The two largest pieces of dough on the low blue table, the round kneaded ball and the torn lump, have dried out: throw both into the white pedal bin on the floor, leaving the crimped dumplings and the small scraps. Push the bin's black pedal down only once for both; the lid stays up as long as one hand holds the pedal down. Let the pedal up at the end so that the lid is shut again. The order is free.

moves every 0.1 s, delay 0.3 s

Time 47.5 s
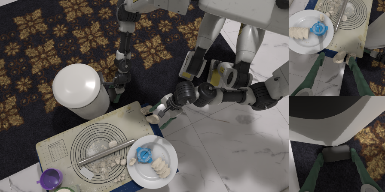C572 R451824356467594489468500595094e484698423 L519746299461589477448500586087e631706316

R545500517 L492502505500501500500
R543500516e511498514
R542500515e511499512
R542500515e512500511
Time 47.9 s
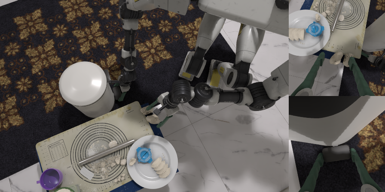C572 R464824361467594488468500595094e489698428 L515748301462590478450500587087e628705316

R542500516e513501510
R543500516e514501510
R543500516e516502508
R540500515e515502507
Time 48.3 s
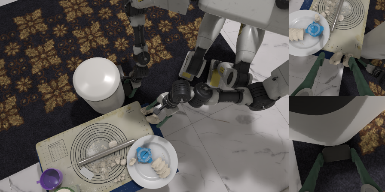C572 R481824367467594488467500595094e494697433 L515748301462590478450500587087e628705316

R532500512
R522500508
R512500505
hold
